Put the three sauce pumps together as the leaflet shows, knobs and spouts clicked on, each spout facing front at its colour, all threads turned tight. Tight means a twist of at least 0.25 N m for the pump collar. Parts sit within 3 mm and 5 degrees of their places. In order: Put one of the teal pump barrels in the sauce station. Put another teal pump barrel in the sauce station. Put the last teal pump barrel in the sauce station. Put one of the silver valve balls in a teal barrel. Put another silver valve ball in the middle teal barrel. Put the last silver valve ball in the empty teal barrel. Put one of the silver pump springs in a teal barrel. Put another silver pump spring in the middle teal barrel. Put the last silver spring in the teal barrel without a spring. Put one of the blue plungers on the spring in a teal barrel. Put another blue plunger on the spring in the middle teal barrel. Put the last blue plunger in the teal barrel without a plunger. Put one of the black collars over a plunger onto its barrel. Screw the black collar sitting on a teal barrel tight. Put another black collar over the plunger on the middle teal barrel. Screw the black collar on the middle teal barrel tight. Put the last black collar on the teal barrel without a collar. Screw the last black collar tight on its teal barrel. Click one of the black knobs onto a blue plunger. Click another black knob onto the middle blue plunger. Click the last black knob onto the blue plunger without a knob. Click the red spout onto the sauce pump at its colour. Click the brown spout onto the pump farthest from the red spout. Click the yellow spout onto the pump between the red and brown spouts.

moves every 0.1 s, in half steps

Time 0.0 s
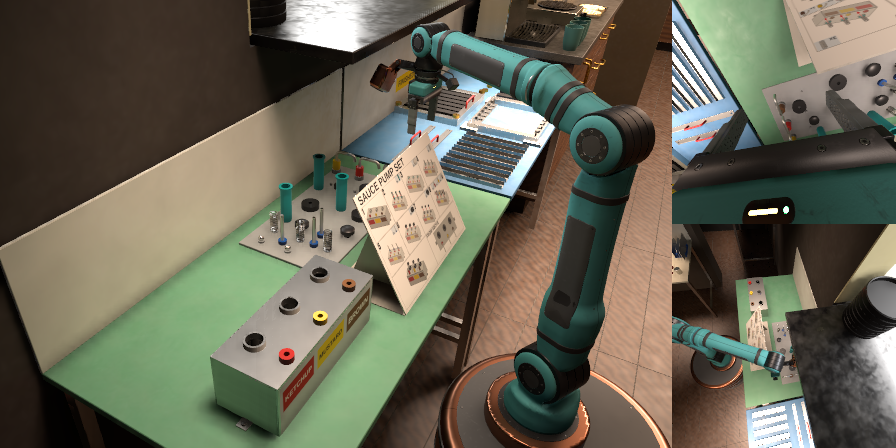C533 R565654612500600500444500417110

R501498497
E509508
E533530
E566560
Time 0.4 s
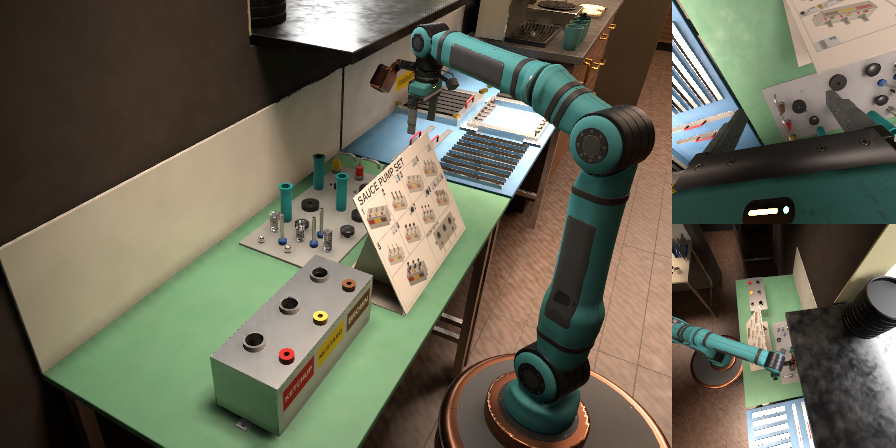C533 R565654612500600500444500417110

E599590
E622612
E633622
E629618
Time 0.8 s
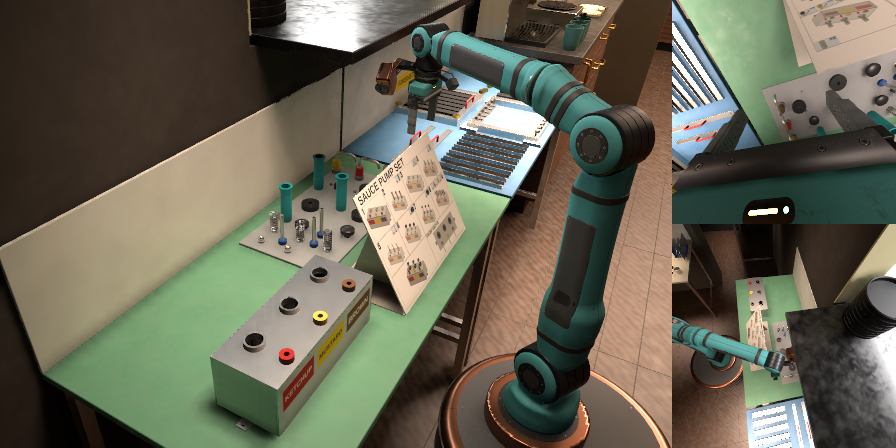C533 R565654612500600500444500417110

E610601
E578572
hold
hold
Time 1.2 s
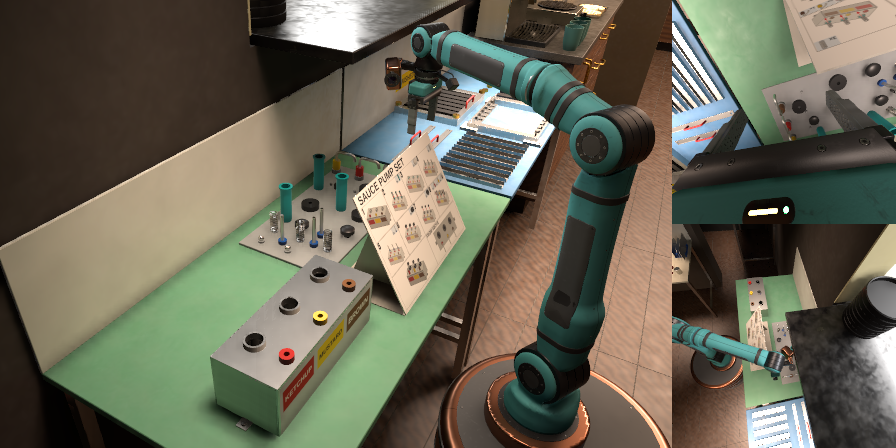C533 R565654612500600500444500417110

hold
hold
hold
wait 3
R504496499 B500501500
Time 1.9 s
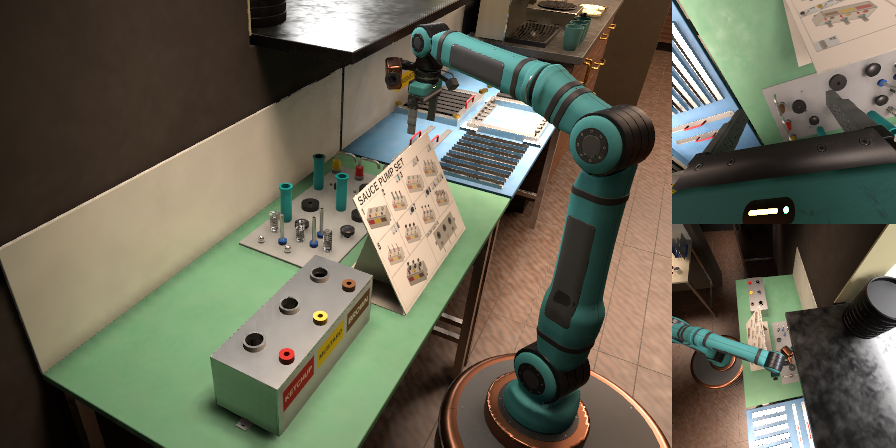C533 R565654612500600500444500417110

R506496501 B501502500
R508496501 B501503501
R511498505 B501504501
R513498505 B502505501
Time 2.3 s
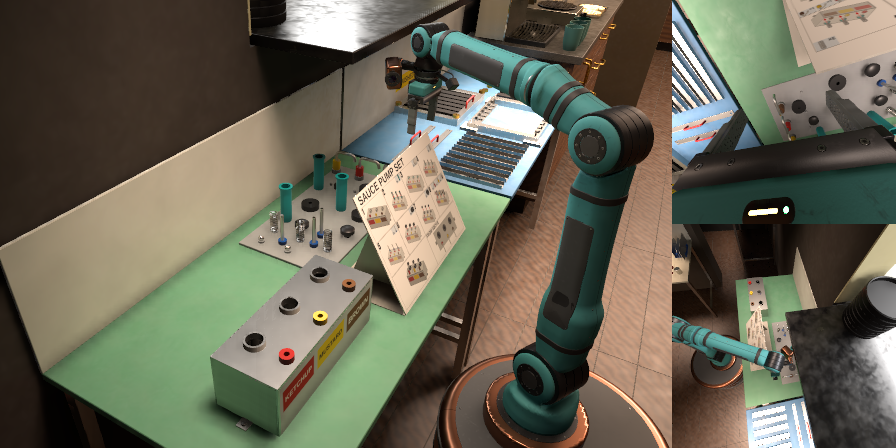C533 R565654612500600500444500417110

R516498509 B503506501
R517498510 B503507501
R521498512 B502508501
R524496513500502500500 B503509502
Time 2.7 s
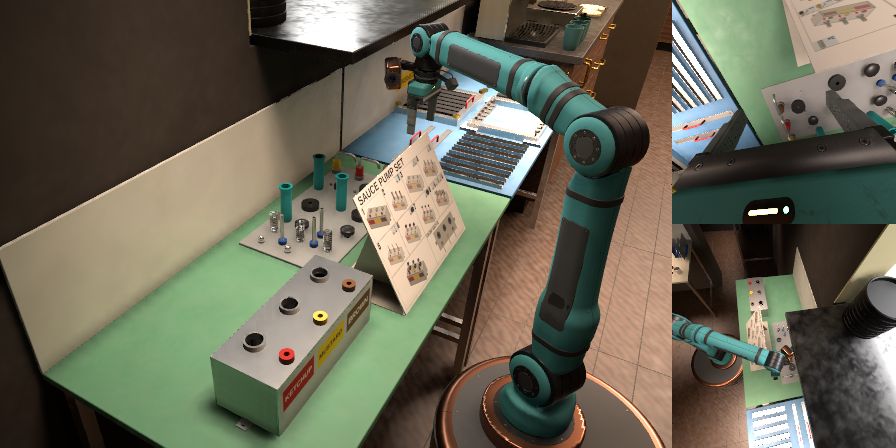C533 R565654612500600500444500417110

R527498515 B503510502
R527498518 B504511502
R531498520 B504511502
R532498522 B504512502
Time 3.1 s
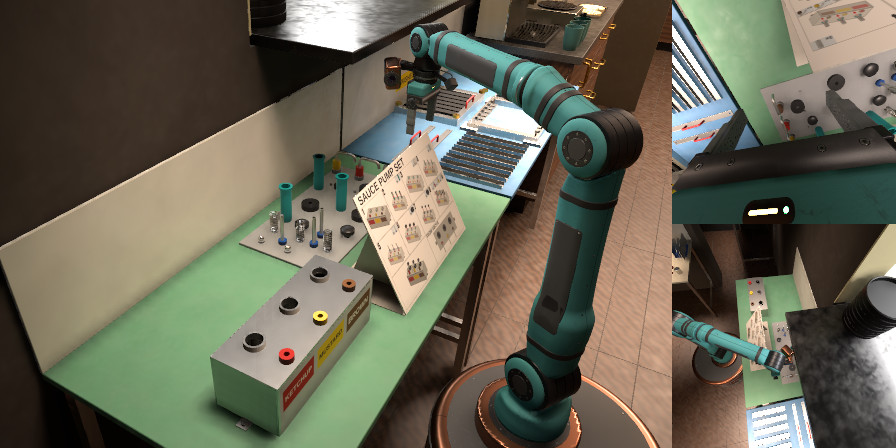C533 R564654611500600499444499417110

R535498522502502499500 B504513502
R536496521 B505513502
R538496523 B505514503
R540498526500502500500 B505515503
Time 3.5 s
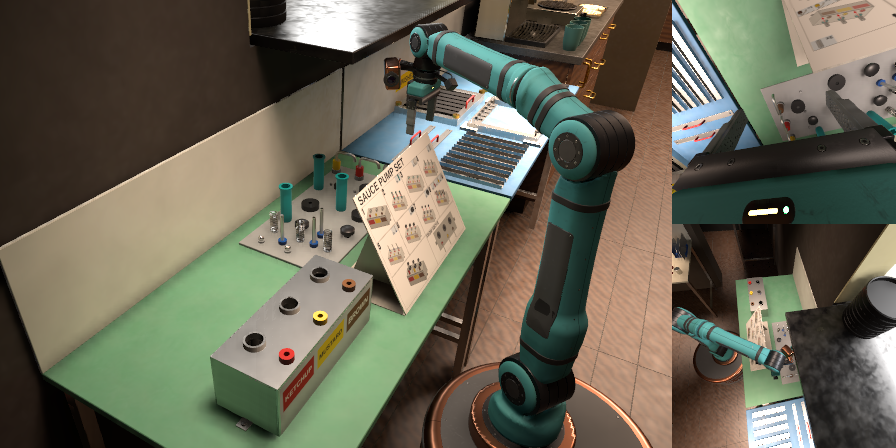C533 R564654611500600500444500417110

R540496526 B505515502
R541496528 B506515502
R544498528500502500500 B506515503
R544498528 B506516503
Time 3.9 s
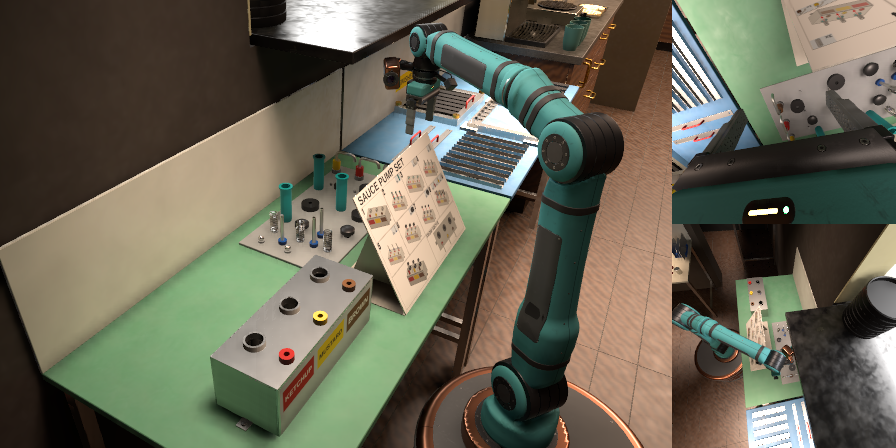C533 R564654611500600500444499417110

R546498529 B505516503
R544496528502502499500 B505517503
R546498529 B506517503
R544498528 B506516503
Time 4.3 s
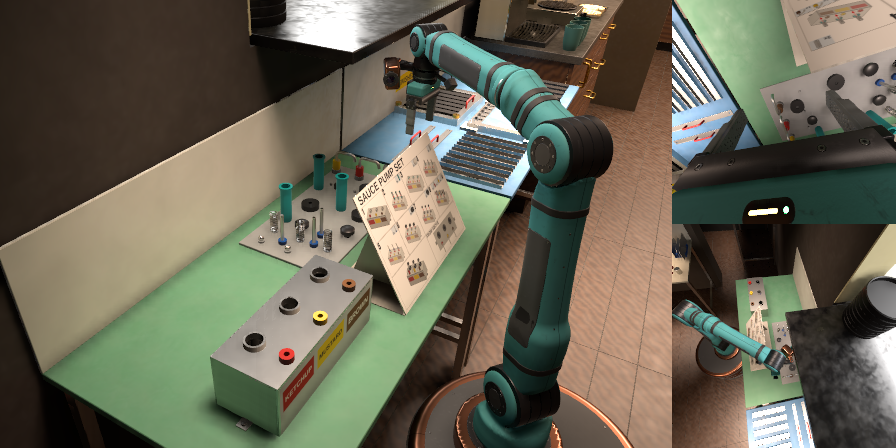C533 R564654611500600500444500417110

R545498530500502500500 B506516503
R545496530 B506516503
R544496528 B506516503
R544498528 B505515503
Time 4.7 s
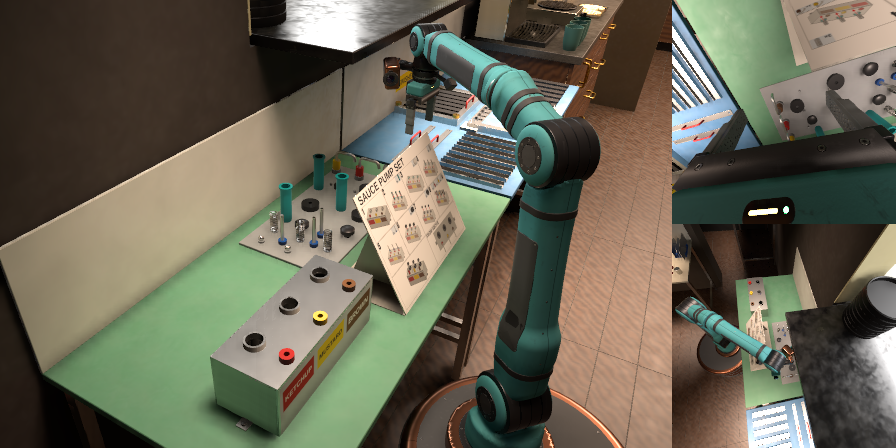C533 R564654611500600500444499417110

R542498527502502499500 B505515502
R542498527 B505515502
R538496525 B505515503
R538496525500502500500 B505514503
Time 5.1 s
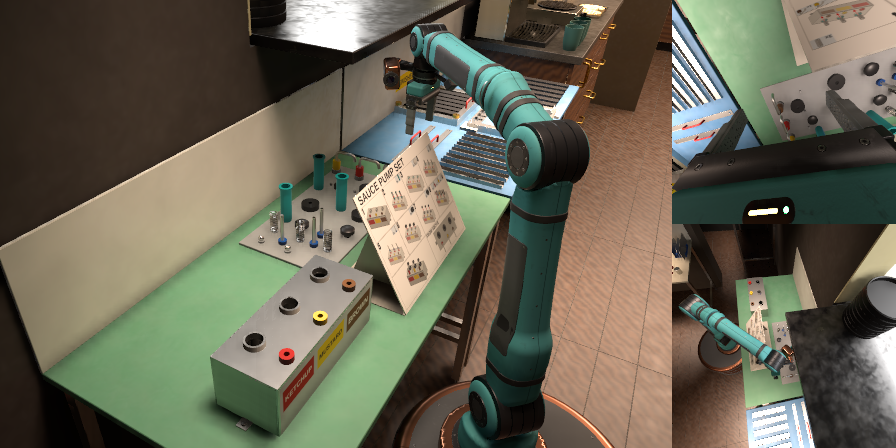C533 R564654611500600500444500417110

R537496523 B505513502
R536498522 B504512502
R535498520 B504511502
R532496519 B504511502
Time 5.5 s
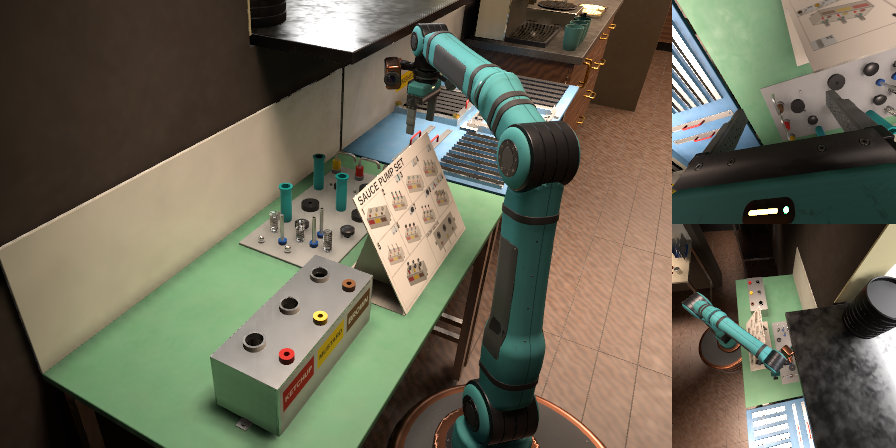C533 R564654612500600500444500417110

R529498519 B504510502
R527498516502502499500 B503510502
R524498515 B503509501
R522496512 B503507501
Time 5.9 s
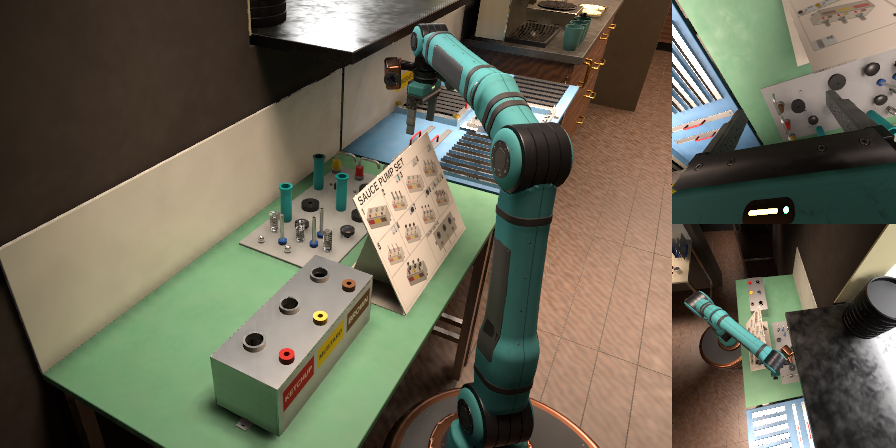C533 R565654612500600500444500417110

R519498511 B502506501
R517498511 B502506501
R513496505 B501505501
R511496505 B501503501
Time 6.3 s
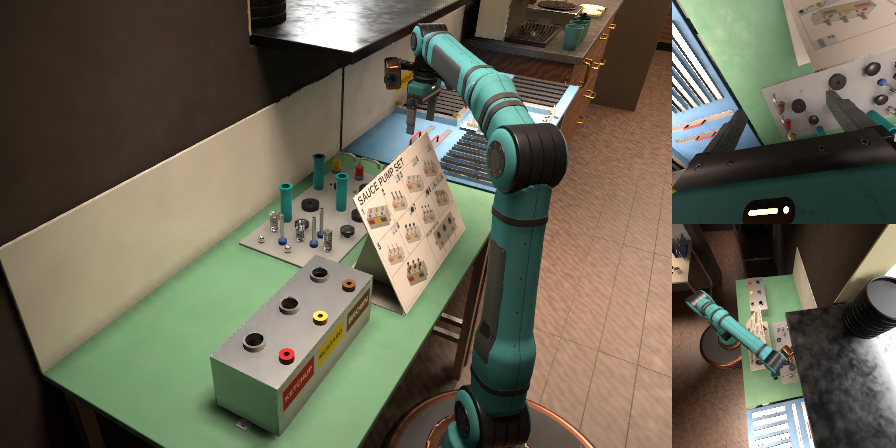C533 R565654612500600500444500417110

B501502500
R506498501
hold
hold
R496490498500502500500
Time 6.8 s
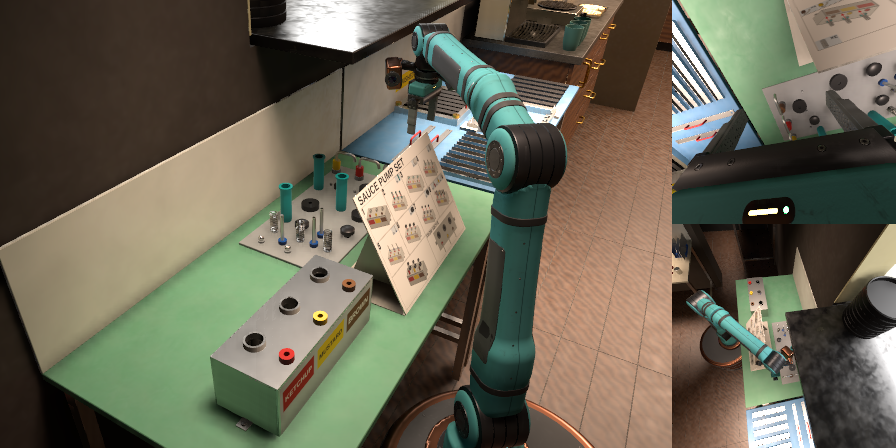C533 R565654612500600500444500417110

R492484498500504500500
R484488501500508500500
R478500503500512500500
R472530503500514500500
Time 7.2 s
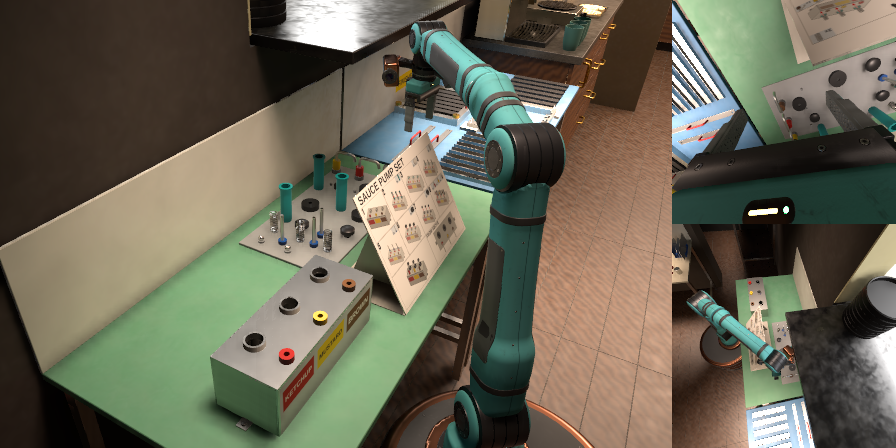C533 R564653613500600500442500419110

R470560497500516500460
R465588492499514498460
R460600487496512495460
R447594483495506494480
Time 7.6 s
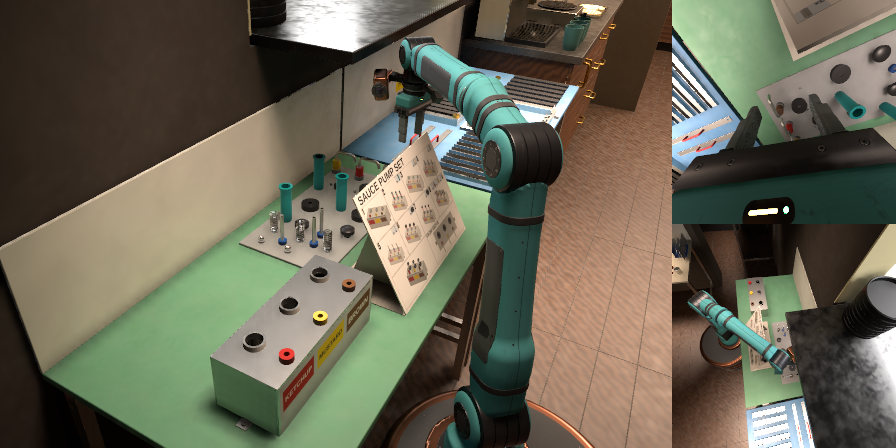C533 R558665612501600499434500425059

R435580481494502492500
R412556475495494493500
R392538469496488495500
R377524463498482499500
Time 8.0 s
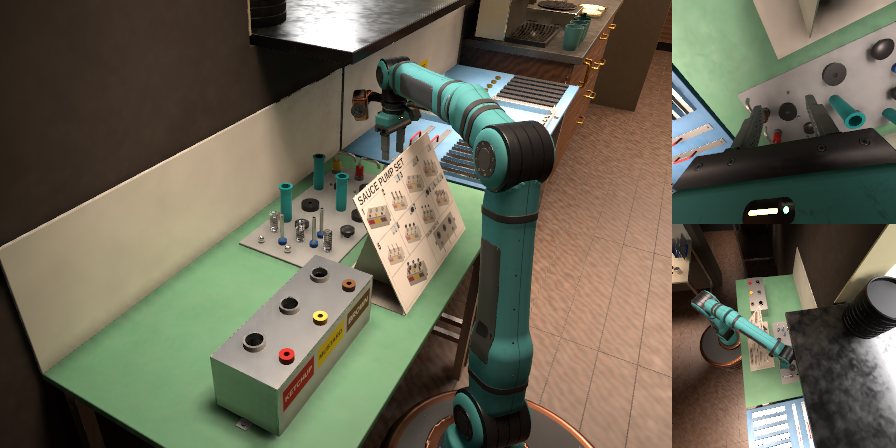C533 R545677609506600496436500424058

R371516461501480503500
R373512461503480506500
R379510464505480510500
R395510468506484509500
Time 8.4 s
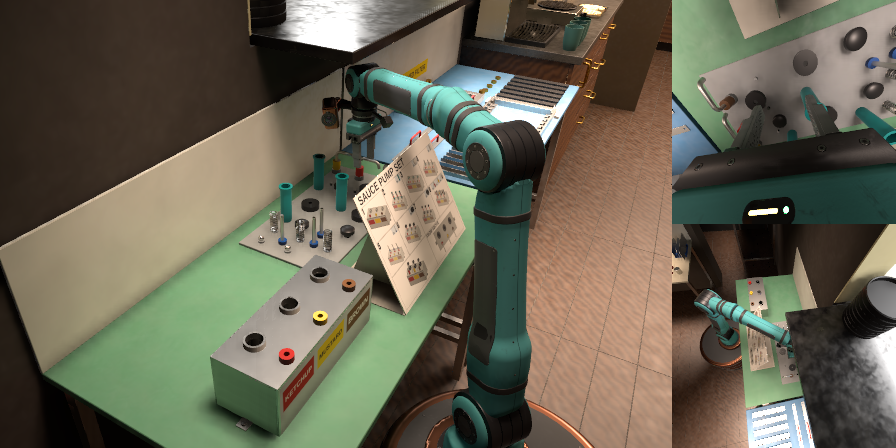C533 R524680604504600498444501417058

R413512474505488510500
R440514482504492507500
R466516489
hold
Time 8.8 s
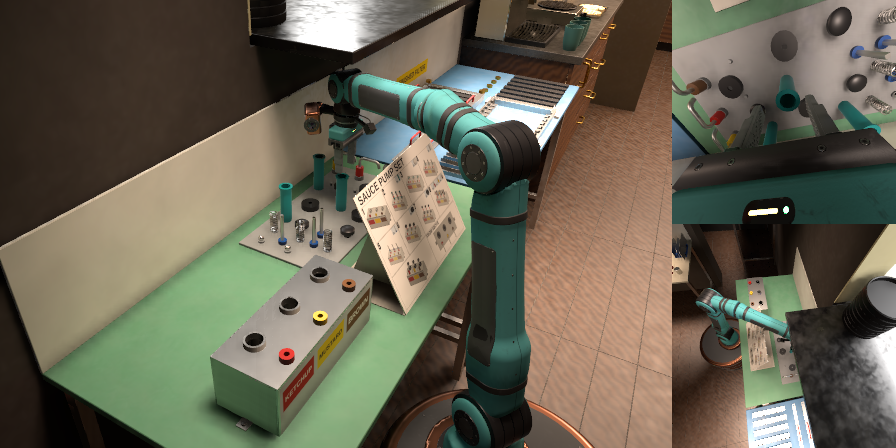C533 R513682600501600500449501414058

hold
R498498497
hold
hold
R501498497
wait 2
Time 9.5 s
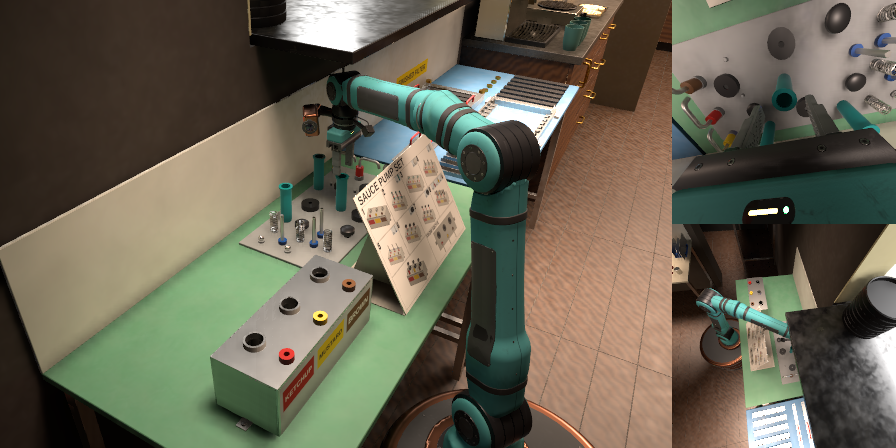C533 R512683600500600500449500414058

R502496496
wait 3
R501496497
hold
hold
R499508498
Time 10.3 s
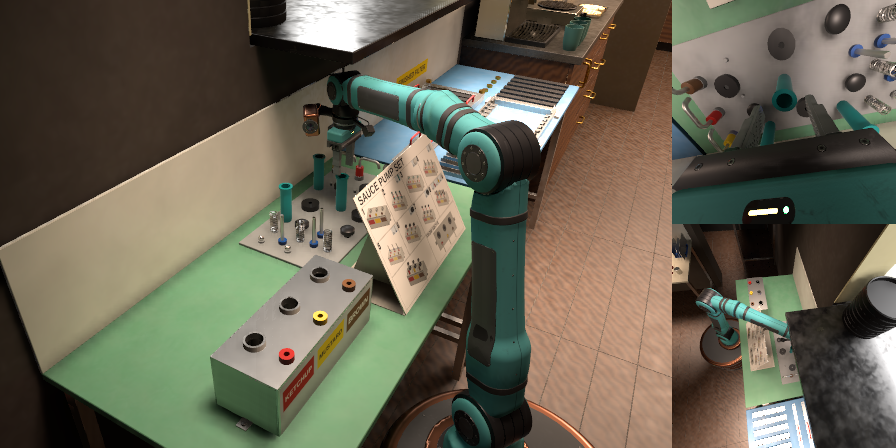C533 R512683600500600500449500414058

R499522498
R497534499
R497538499
R497530499
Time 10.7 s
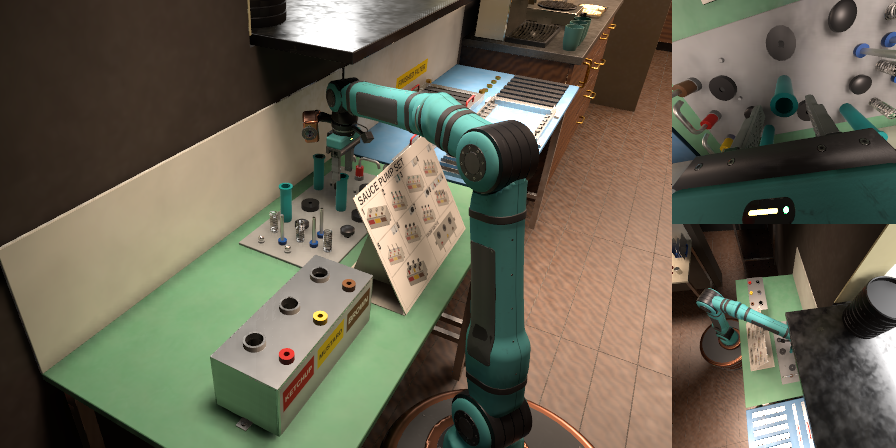C533 R511688600500600500449500414058

R500520500
R502510499
R501504497
hold
